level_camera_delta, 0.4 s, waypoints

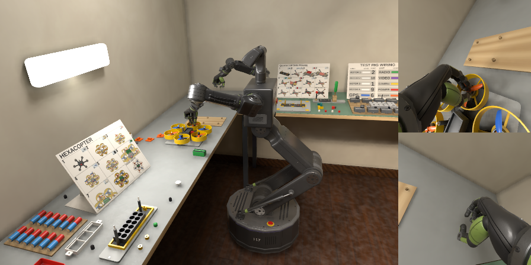R 111 581 2211, -1 100 0, -78 -1 63, 11, tips 17 29 106, 18 65 108, 6 44 74, -10 40 66, -21 39 59. L -94 706 1825, -3 100 5, 48 6 -87, 15, tips 15 -32 124, 24 -62 126, 7 -62 125, -10 -40 66, -21 -39 60. Base. Camera 1590, -3 39 92, 100 8 0

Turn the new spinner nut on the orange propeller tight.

R500499500500500500499t500500500i499500500m501500499r500500500l500500500 L500502500500413500500t500501500i500500499m500500500r500500500l500500500 B500500500
